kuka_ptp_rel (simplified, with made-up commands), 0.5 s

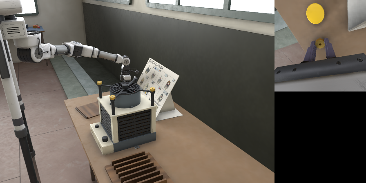R joints -44 82 108 56 86 71 -4, 858 188 19, 0 0 -100, -14 -99 0, 24. Torso joints 690. Base. Camera 215 -1379 725, 39 83 -40, 90 -43 -2

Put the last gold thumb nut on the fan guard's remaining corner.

PTP_REL {A1 -3.47, A2 7.79, A3 -2.00, A4 14.52, A5 -1.62, A6 4.00, A7 -16.58}
GRIP(14.4)
